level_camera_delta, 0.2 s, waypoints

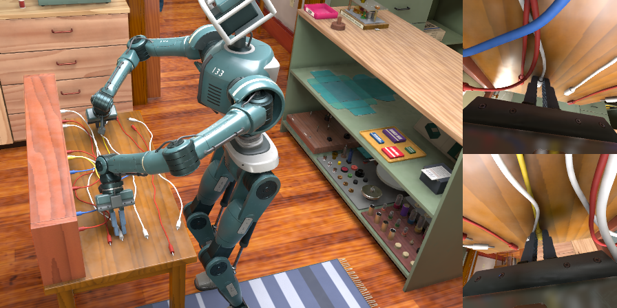R -452 1090 1674, -23 81 53, -91 1 -41, 12. L -265 1093 1085, 22 82 -53, 92 0 38, 11. Base. Camera 1979, 4 58 81, 100 -7 0

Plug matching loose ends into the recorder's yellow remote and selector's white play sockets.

R499495497499499501488 L498492502500500500489 B500500500
